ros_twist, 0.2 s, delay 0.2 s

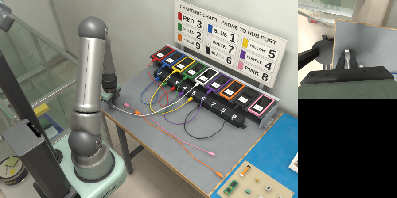R 335 280 838, -3 9 -100, 97 25 -1, 15. Base. Camera -172 -628 1879, 45 54 -71, 72 -69 -7

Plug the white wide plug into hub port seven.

twist: {linear: {x: 0.102, y: -0.222, z: 0.084}, angular: {x: -0.04, y: -0.01, z: -0.54}}
gripper: {position: 0.000}
cmd_vel: {linear: {x: 0.000, y: 0.000}, angular: {z: 0.00}}
